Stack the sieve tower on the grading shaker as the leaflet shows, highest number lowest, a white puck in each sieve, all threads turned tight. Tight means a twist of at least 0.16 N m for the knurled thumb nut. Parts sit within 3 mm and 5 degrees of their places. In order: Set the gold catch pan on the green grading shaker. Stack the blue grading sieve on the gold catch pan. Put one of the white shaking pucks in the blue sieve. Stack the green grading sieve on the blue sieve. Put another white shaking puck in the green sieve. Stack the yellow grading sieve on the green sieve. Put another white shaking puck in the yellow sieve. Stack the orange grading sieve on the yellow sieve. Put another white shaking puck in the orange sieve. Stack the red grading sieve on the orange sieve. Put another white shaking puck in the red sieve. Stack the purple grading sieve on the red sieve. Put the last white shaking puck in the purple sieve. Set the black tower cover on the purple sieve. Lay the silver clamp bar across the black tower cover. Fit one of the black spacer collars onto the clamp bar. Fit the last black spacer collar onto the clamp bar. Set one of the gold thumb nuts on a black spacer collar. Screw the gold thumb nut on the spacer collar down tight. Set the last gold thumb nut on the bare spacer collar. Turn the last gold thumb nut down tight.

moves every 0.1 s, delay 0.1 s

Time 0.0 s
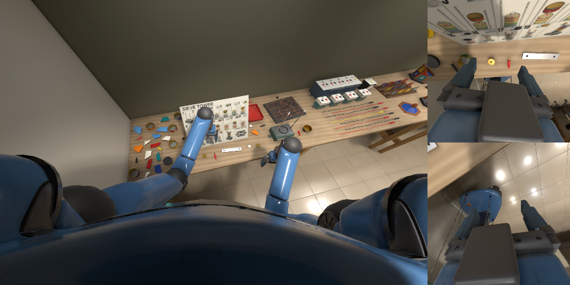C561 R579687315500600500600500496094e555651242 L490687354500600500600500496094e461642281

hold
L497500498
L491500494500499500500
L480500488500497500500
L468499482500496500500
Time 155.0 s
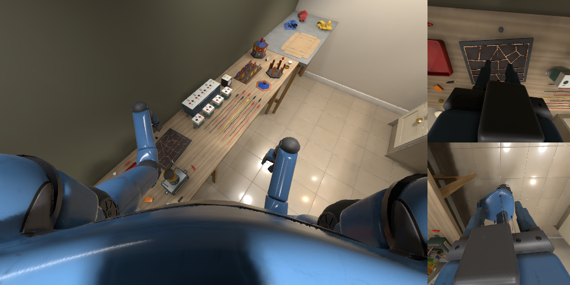C561 R577687314500600500589500453068e555651240 L400688367491599508566500575034e431639286

L449511471503488505500
L454513464502489503500
L459516460501490502500
L462518457501489501500
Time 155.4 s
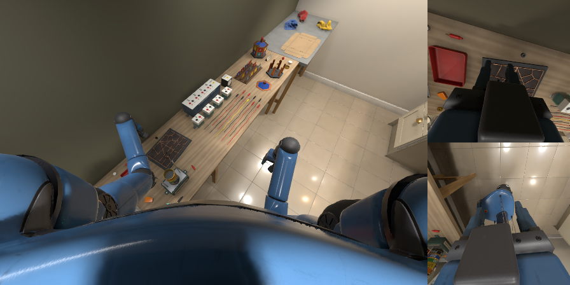C561 R577687314500600500589500453068e555651240 L378693353484598510551500586034e427642277

L464521456500489501500
L466523457500489501500
L471521462500490500500
L476517469500491500500
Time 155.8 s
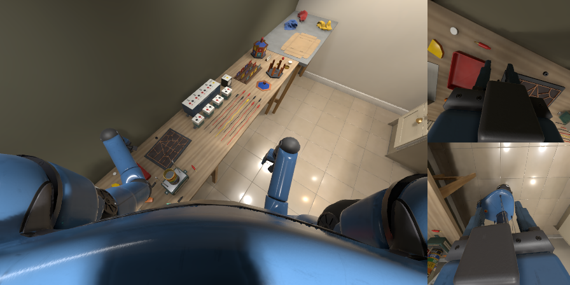C561 R577687314500600500589500453068e555651240 L364702336482598508538500592034e425644270

L483511479499494501500
L490506488499497501500
L496502494500498500500
hold
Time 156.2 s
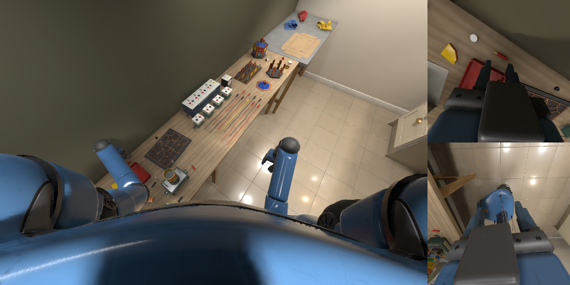C561 R577687314500600500589500453068e555651240 L356707326481598506529500596034e424645267

L500500499
hold
hold
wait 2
L496502497500499500500
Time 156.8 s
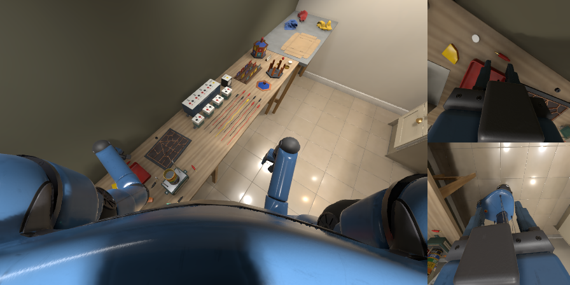C561 R577687314500600500589500453068e555651240 L356707325481598506528500596034e424645266

L491504492500497500500
L482508485500494500500
L475512479500492500500
L472513476500490500500
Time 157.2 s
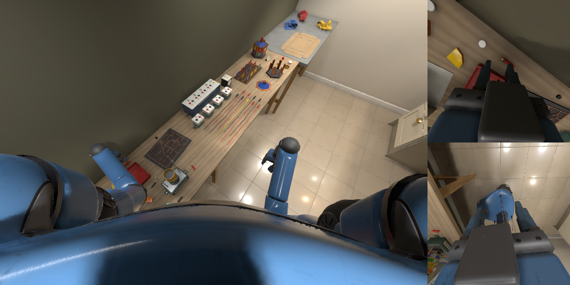C561 R577687314500600500589500453068e554651240 L350710320481598504522500598034e422644266

L473513477500490501500
L482510484500494501500
L491507493500497500500
L497504498
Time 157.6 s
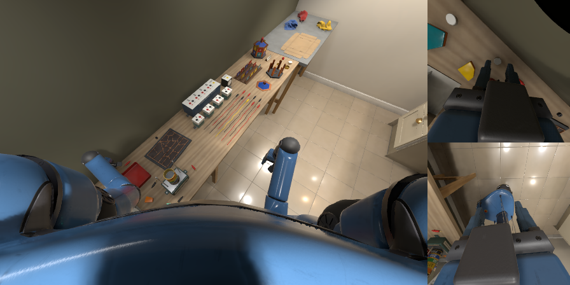C561 R577687314500600500589500453068e555651240 L340716312480598502510500599034e416642266

L500502499
L501502500
hold
hold
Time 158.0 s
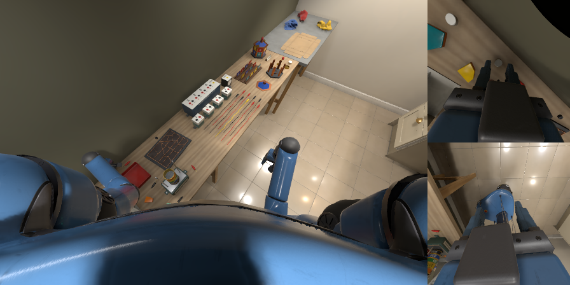C561 R577687314500600500589500453068e555651240 L340717312480598502510500600034e416642266

hold
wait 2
L500505499
L500510499
L500513500
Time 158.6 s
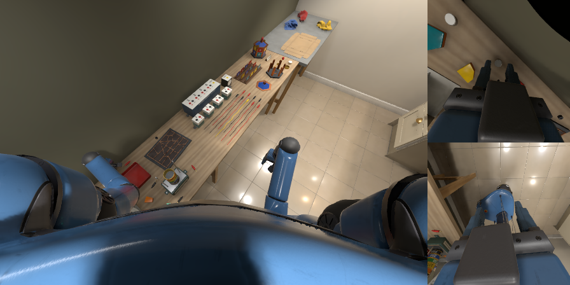C561 R577687314500600500589500453068e554651240 L340719312480598502510500600034e415642266

L500514500
L500511500
L500506500500500500465
hold
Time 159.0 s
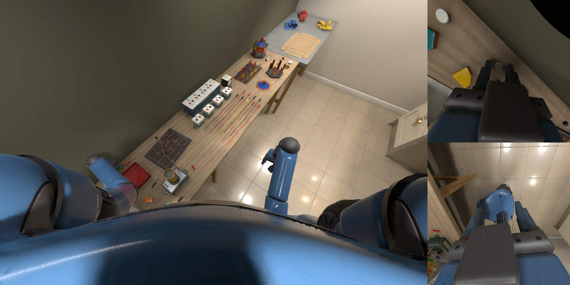C561 R577687314500600500589500453068e555651240 L340724312480598502510500600034e414641267

L500500499
hold
L500500500
hold
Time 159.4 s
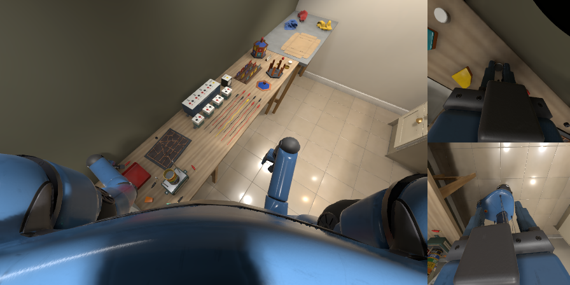C561 R577687314500600500589500453068e555651240 L340724312480598502510500600019e414641267

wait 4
L500500499
hold
hold
hold
L500494500
L501487501
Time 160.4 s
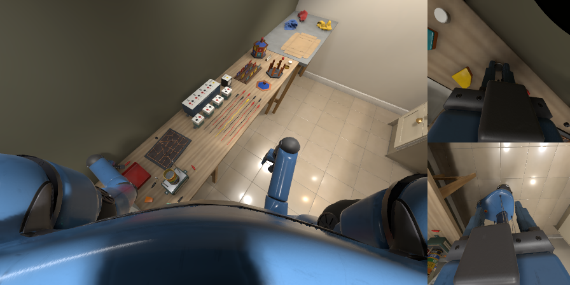C561 R577687314500600500589500453068e555651240 L340724312480598502510500600018e414641267

L508481507500502500500
L516477514500505499500
L527472523499508498500
L536469530499510498500
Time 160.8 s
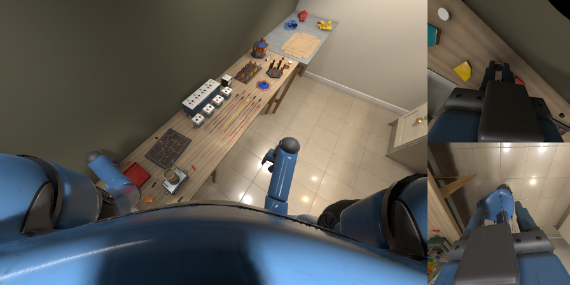C561 R577687314500600500589500453068e555651240 L345715316481598503515500599018e419643267

L540468534500511498500
L542469535500512497500
L543470537499513496500
L544470537499513497500
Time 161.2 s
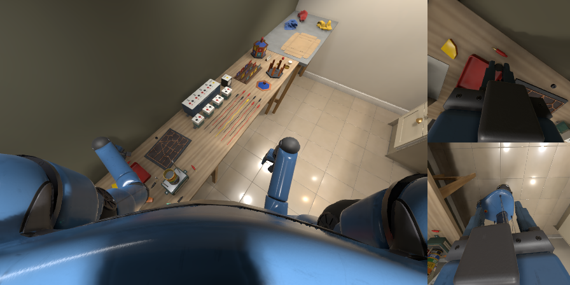C561 R577687314500600500589500453068e554651240 L363701331485599505532500595018e425644269

L544470537499513497500
L544471537499513497500
L545473536498513497500
L547473536498513497500
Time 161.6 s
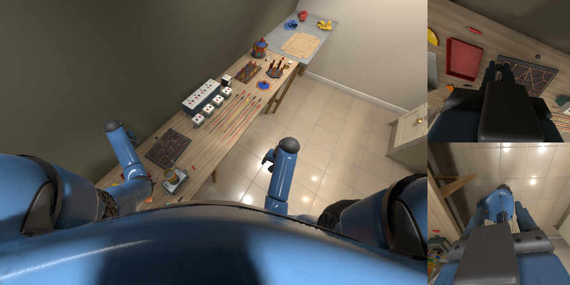C561 R577687314500600500589500453068e555651240 L382688347490599505550500587018e428642277

L548474535499513497500
L548476534499513497500
L550477532498514497500
L552478529498514497500
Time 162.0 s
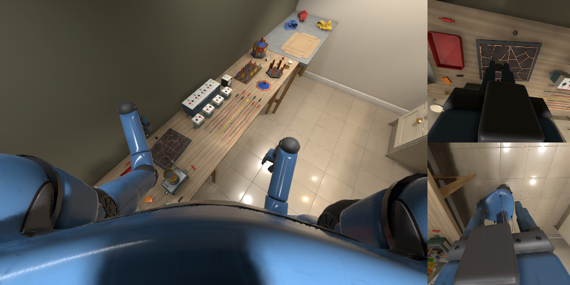C561 R577687314500600500589500453068e555651240 L403677363495600504566500575018e433638288

L554481526498514498500
L556483524498514498500
L558486519498514498500
L560490514499514498500
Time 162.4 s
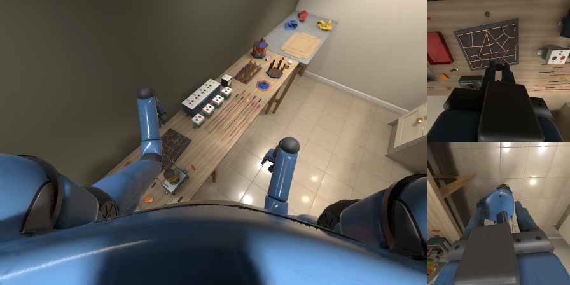C561 R577687314500600500589500453068e555651240 L428669374498600502581501559018e441633298

L562493508499514499500
L563495503499514499500
L563497499500514499500
L563500496500514500500
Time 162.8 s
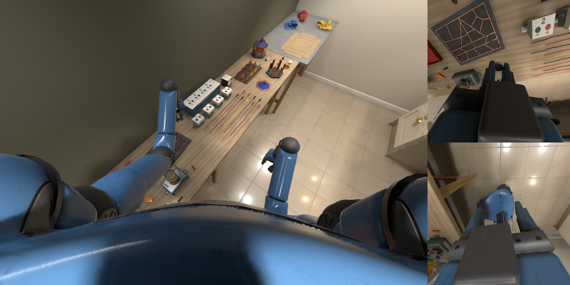C561 R577687314500600500589500453068e555651240 L455666377499600500592500540018e452631301

L562501494500514500500
L562500493500514499500
L562500492500513499500
L562501490500513500500
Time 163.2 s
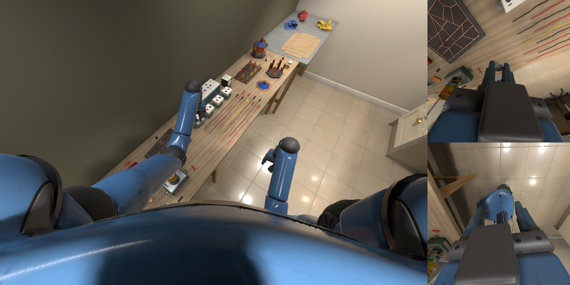C561 R577687314500600500589500453068e554651240 L483667375500600500598500519018e464629300

L562502489500513500500
L562502489500513499500
L562502488500513499500
L561502488500513499500
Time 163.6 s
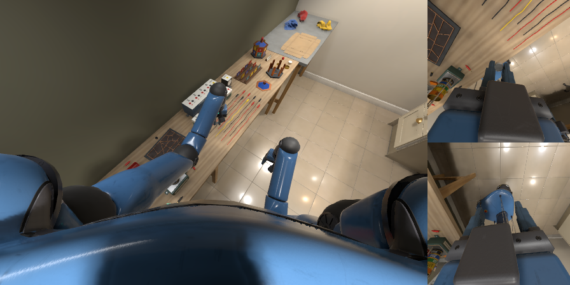C561 R577687314500600500589500453068e554651240 L511668370499600500600501499018e477624300

L554502488500512500500
L545502490500509500500
L532502493500506499500
L519501495500504499500
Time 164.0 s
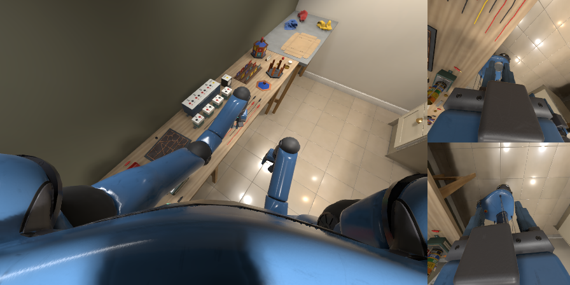C561 R577687314500600500589500453068e554651240 L533669365499600500599501483018e488618301

L508500498
L502500499
hold
hold
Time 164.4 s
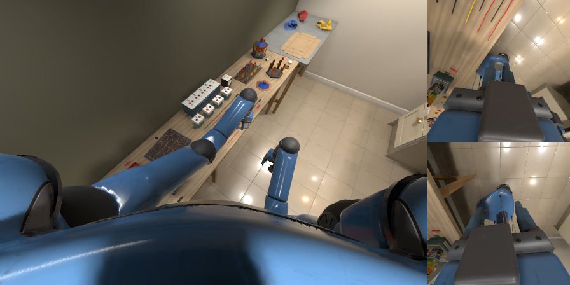C561 R577687314500600500589500453068e555651240 L537669365500600500598500481018e489617301

B499501500
B495503502
B487506506
B477511510
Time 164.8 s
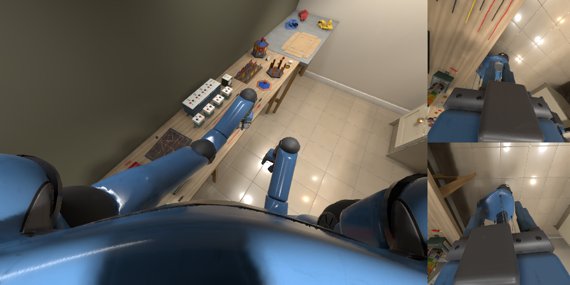C561 R576687313500600500589500453068e554650240 L536670364500600500598500481018e489617300

B467515514
B459519517
B453522520
B449525522
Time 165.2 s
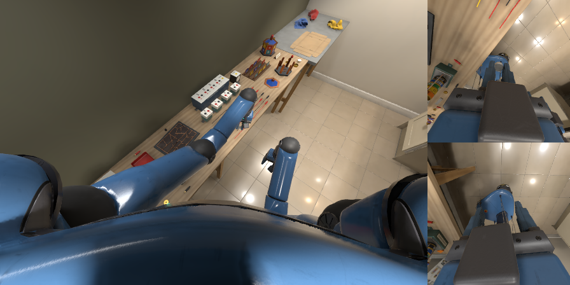C561 R577687314500600500589500453068e554651240 L537669364500600500598500481018e489617300

B445526524
B443526524
B442526525
B443526524
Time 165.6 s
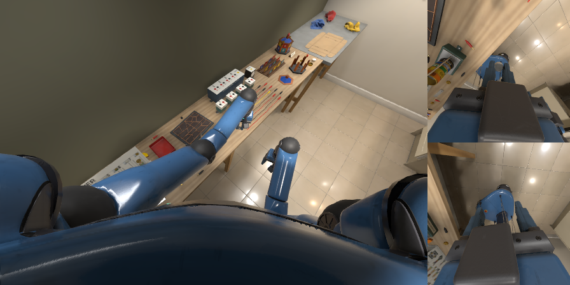C561 R577687314500600500589500453068e555650240 L537669364500600500598500481018e489617300

B446525523
B451523521
B457521519
B463518516
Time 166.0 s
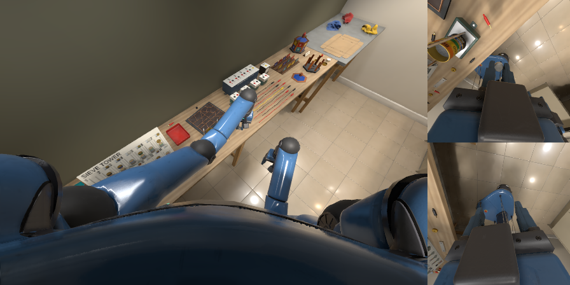C561 R577686314501600500589500453068e555651242 L537669365500600500598500481018e490617302

B471514513
B481509509
B490505505
L502501503
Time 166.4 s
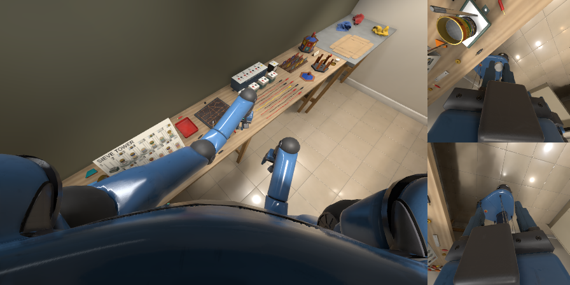C561 R577686314501600500589500453068e556651242 L537669365500600500598500481018e490617302

hold
hold
hold
hold
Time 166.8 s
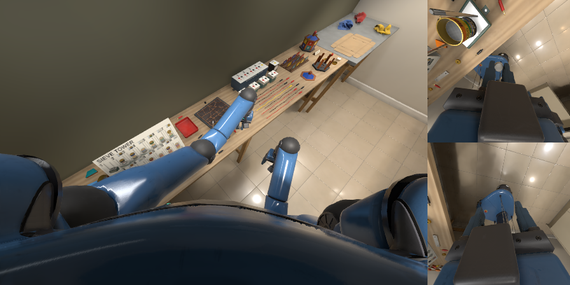C561 R576687313500600500589500453068e554650239 L536669364500600500598500481018e488617300

hold
hold
hold
hold
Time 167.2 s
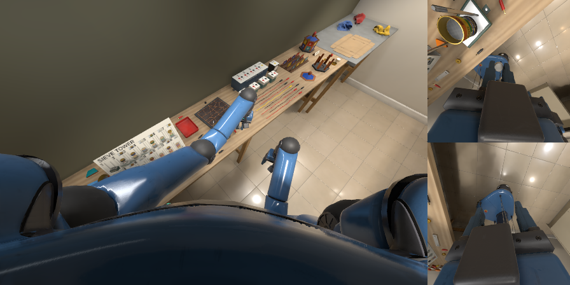C561 R577686314500600500589500453068e555651241 L537669365500600500598500481018e489617301

hold
R500502500 L500502500
R500508499e500508500 L500508499e500508500
R499516499e500517500 L499516499e500517500
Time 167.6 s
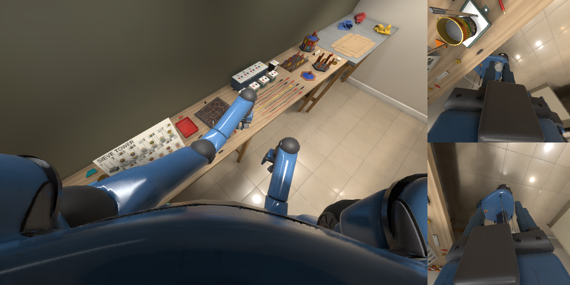C561 R577687314500600500589500453068e554650240 L536670365500600500598500481018e489617300

R499522499e500521500 L500522500e500522500
R500525500e500521499 L500525501e500521500
R501523501e500521500 L500523500e500521500
R500521501e500520500 L500521500e500521500
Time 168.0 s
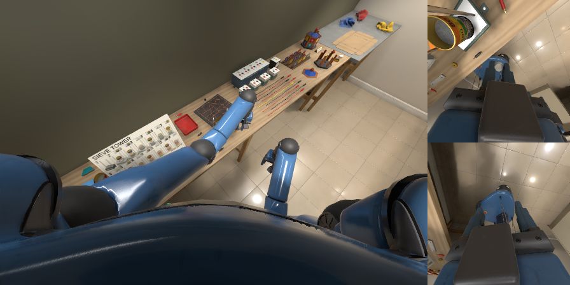C561 R577688314500600500589500453068e554651240 L536671365500600500598500481018e489617301

R500517500e500520501 L500517500e500520500
R500510499e500518502 L500510499e500518500
hold
hold
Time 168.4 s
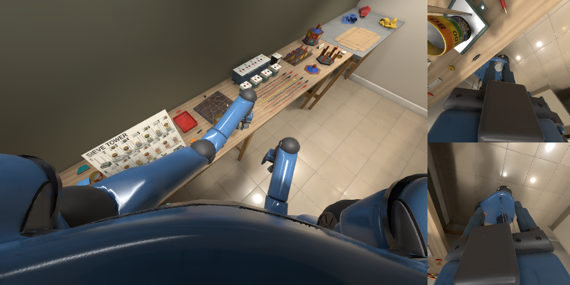C561 R577686314500600500589500453068e555651240 L537669365500600500598500481018e489617301

hold
hold
hold
L495497502
L489492505500501500500
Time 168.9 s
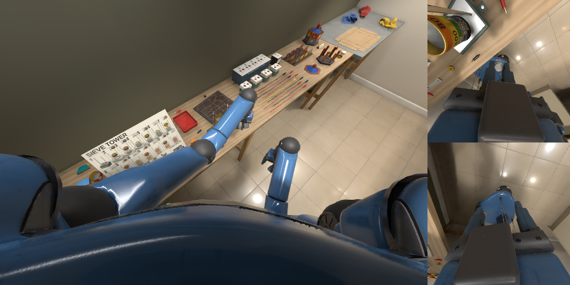C561 R577686314500600500589500453068e554651240 L536669365500600500598500481018e488617301

L482486509
L478483511500501500500
L481486510
L488491506
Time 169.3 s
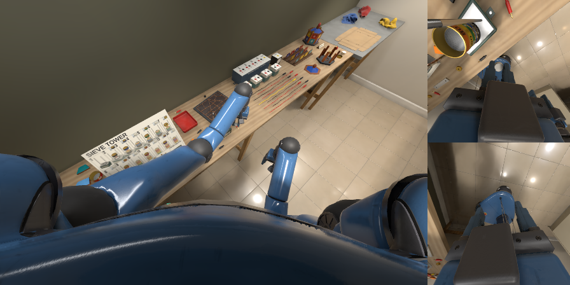C561 R577686314500600500589500453068e555651240 L528663369500600500598500479018e485618303

L494494503
hold
L500499500
hold
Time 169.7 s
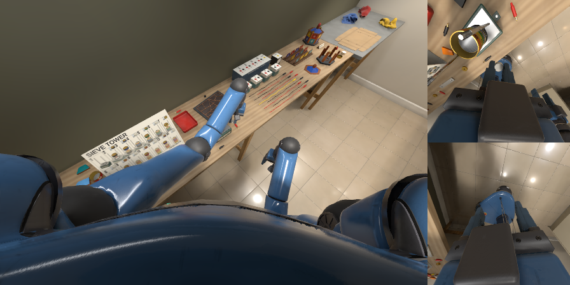C561 R577686314500600500589500453068e554651240 L526661370500600500598500479018e484617303

hold
L495499503500501500500
L489497506
L481495511
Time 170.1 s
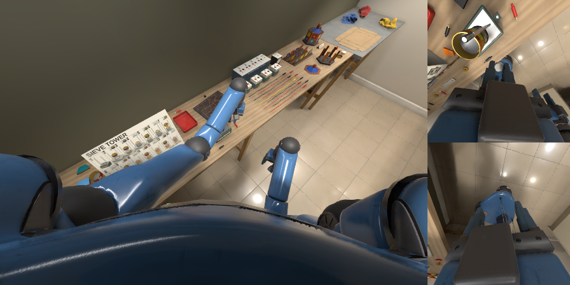C561 R577686314500600500589500453068e554651240 L524660371500600500598500478018e483617304

L474494516
L470495518
L471498517
L479504512
